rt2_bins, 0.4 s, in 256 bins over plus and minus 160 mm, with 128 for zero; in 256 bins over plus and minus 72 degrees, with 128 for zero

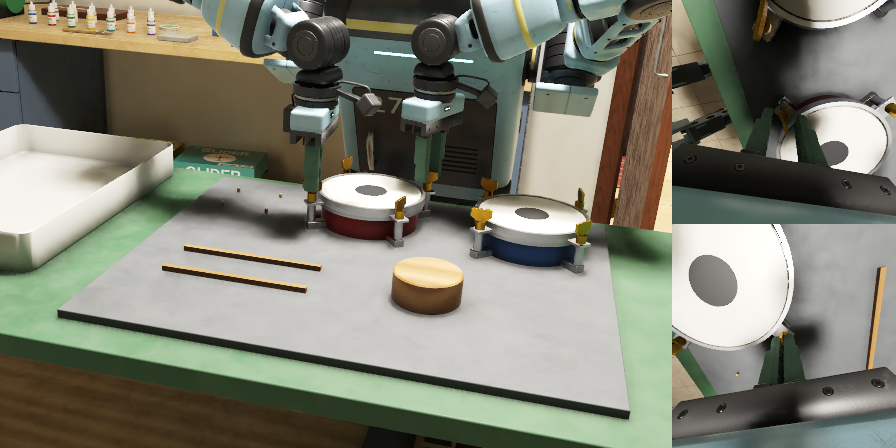R 454 -109 86, 0 0 -100, 100 4 0, 3. L 335 48 88, -1 1 -100, 92 -39 -1, 28. Base. Camera 1582 205 489, -90 -22 -37, -25 97 5

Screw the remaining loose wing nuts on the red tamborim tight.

0 128 128 127 128 128 128 156 128 128 128 128 128 128 254 128 128 128
